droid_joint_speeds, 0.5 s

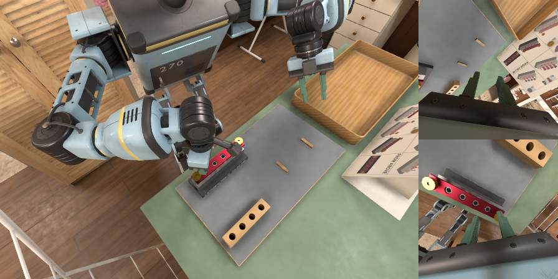R joints 121 29 -80 99 -88 100 14, 511 -118 148, 0 0 -100, 82 -57 0, 38. L joints 126 60 -77 130 -110 90 -159, 504 254 217, 58 1 -81, 60 67 44, 38. Torso joints 361. Base. Camera 761 -202 702, -48 20 -85, 46 89 -5

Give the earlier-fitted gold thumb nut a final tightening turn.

[0.01, -0.31, -0.02, -0.08, -0.01, -0.01, -0.50, 0.60, 0.00, 0.00, 0.00, 0.00, 0.00, 0.00, 0.00, 0.65, 0.002, 0.000, 0.000, 0.000]
